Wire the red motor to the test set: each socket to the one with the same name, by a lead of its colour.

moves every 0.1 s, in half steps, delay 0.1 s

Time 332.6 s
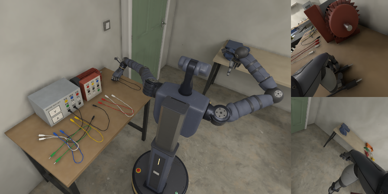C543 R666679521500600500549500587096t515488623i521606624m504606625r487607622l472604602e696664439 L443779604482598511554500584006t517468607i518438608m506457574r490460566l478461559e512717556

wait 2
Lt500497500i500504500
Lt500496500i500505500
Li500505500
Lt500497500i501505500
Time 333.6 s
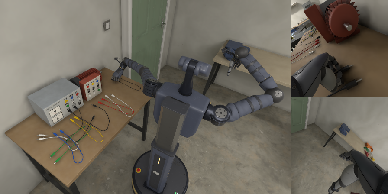C543 R666679521500600500549500587096t515488623i521606624m504606625r487607622l472604602e696664439 L443779604482598511554500584000t517464607i519445609m506457574r490460566l478461559e512717556

L500498500t502488493i503512492
L500486500t501487494i502513493m500500497r500500497l501500497
L498470499i502512493m500500497r500500497e515478507
L498450496m500500497r500500497l500500498
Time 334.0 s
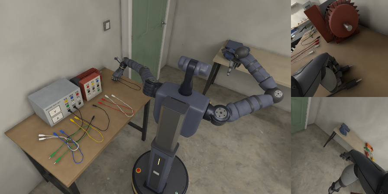C543 R666679522500600500549500587096t515488623i521606624m504606625r487607622l472604602e696664439 L443777604482598511554500584000t518463605i519447607m507457570r490460562l479461556e513715556

L497438488t502487493i503513492m500500497r500500497l500500498
L489438463i502513492m500500497r500500497l500500498
L479446437
L471466415m500500497r500499498l500499498
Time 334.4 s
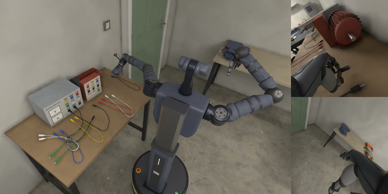C543 R666679522500600500549500587096t515488623i521606624m504606625r487607622l472604602e696664439 L442766600482598511554500584000t517463606i519447607m507457567r490460559l479460554e520711558

L465486403500498500500e537500499
L463498396e527500498
L463500396t502486493m500499498r499499499l500499499e517502498
L465500397e510506498
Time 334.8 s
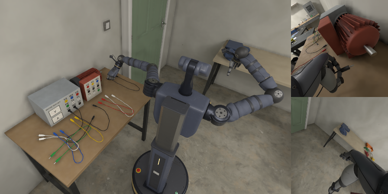C543 R666679521500600500549500587096t515488623i521606624m504606625r487607622l472604602e696664439 L435762581483598512553499585000t517463606i519447607m507457564r490460557l479460552e528710558

L465500397e500500500
L465500397m500499500r500498499e492498501
L465500397e483498502
L462498397e478494502
